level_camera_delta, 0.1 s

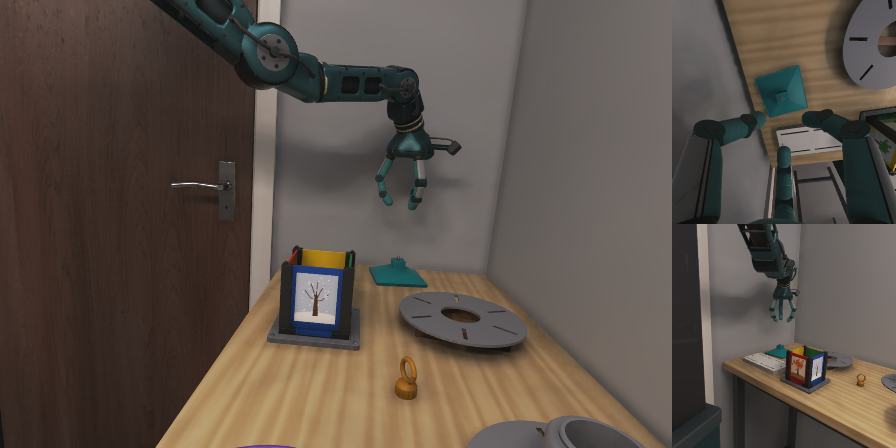R 158 96 822, 0 100 -1, -68 0 -74, 49, tips 0 -33 153, 29 17 152, -28 16 152. Base. Camera 275, 1 19 98, 100 -7 0

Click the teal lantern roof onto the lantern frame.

R500523500500500500499t500500500i500500500m500500500 B500500500
